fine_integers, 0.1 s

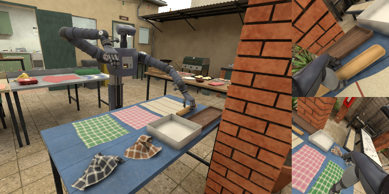R 429 -331 398, 0 0 -100, 100 0 0, 96, tips 15 -12 123, 21 106 124, 4 106 125, -13 107 122, -28 104 102. L 713 218 43, 3 0 -100, -100 -2 -3, 38, tips 15 -19 124, 21 -72 126, 4 -72 126, -12 -71 122, -28 -67 110. Base. Camera 1330 -852 529, -70 64 -32, 67 74 4
42868,-33131,39781,-22206,-22207,16,9600,1493,-1204,12306,2112,10565,12424,394,10633,12532,-1255,10669,12163,-2816,10436,10223,71295,21784,4250,-22310,21772,-364,3753,1534,-1925,12444,2080,-7171,12567,389,-7185,12571,-1223,-7088,12184,-2759,-6662,10952,0,0,0

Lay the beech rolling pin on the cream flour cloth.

42757,-33173,39824,-22214,-22212,1,9600,1492,-1200,12307,2112,10562,12425,393,10631,12533,-1256,10666,12164,-2816,10434,10224,70141,21752,6334,-22312,21776,-385,2289,1500,-4640,11736,2019,-5676,12163,391,-6193,12263,-1188,-6687,12091,-2752,-6647,10950,-6,0,-6
